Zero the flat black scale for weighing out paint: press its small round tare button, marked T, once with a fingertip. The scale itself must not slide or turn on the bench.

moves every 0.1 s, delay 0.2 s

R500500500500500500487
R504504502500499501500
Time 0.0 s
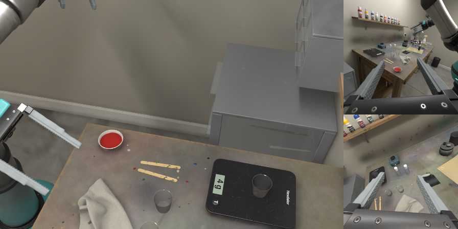C546 R454632340581549468448536422080e427591422 L430646497533507406409476467080e354674533

R512511506499498502475
R521519511497496504500
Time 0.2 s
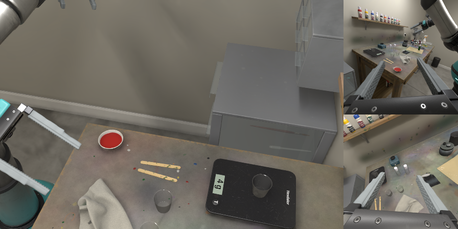C546 R454632341581549468448536422074e427591422 L430646497533507406409476467080e354674533

R529526516496494505480
R534530518496493506500
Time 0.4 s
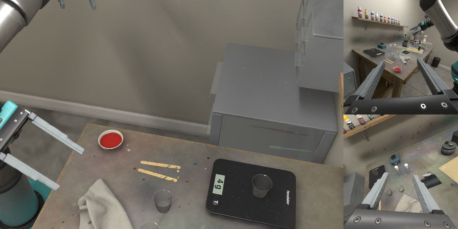C546 R458635342581550470449534421056e428593423 L430646497533507406409476467080e354674533

R538532520496493507482
R539533522496493507500
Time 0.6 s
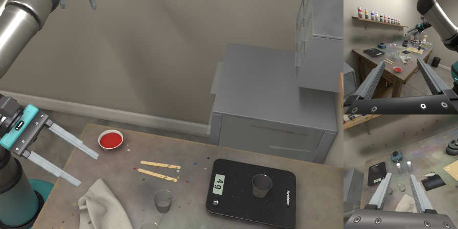C546 R464641346580553472452529417041e430598426 L430646497533507406409476467080e354674533

R540534523496492507482
R540534522496492507500
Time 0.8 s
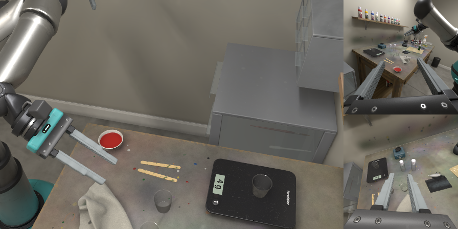C546 R473649350578557475455524414027e432604431 L430646497533507406409476467080e354674533

R539534521496492507482
R539535521495492507500
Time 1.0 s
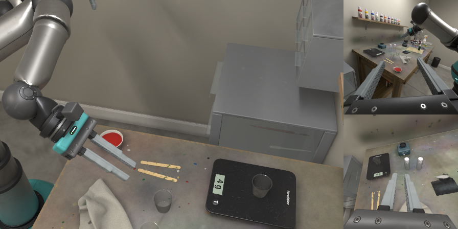C546 R481656355577560478459519411014e433610435 L430646497533507406409476467080e354674533

R539536520495493507500
R538537518496493507500
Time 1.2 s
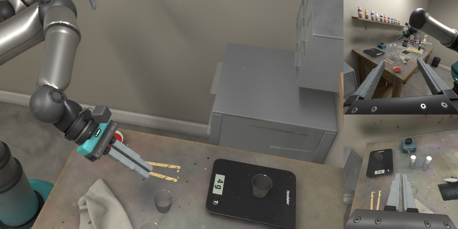C546 R490664360575564480463515408000e433616437 L430646497533507406409476467080e354674533

R536538517496492507500
R532537514496493507500
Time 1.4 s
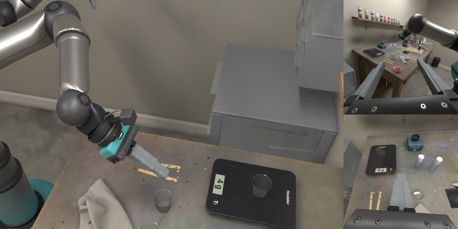C546 R498672365572567482467509406000e434622438 L430646497533507406409476467080e354674533

R528535511496494506500
R521528507497495504500
